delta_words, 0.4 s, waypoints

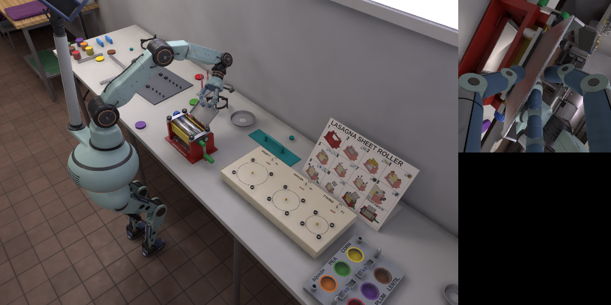R -107 1066 1456, -30 56 -77, -43 -80 -42, 26, tips 0 -21 147, 18 11 146, -18 11 147. Base. Camera 1250, 0 69 72, 100 0 0

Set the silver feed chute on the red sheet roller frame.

R right 12 up 51 away 31 tipaway 10 tipright 4t500500500i500500500m501499499 B500500500
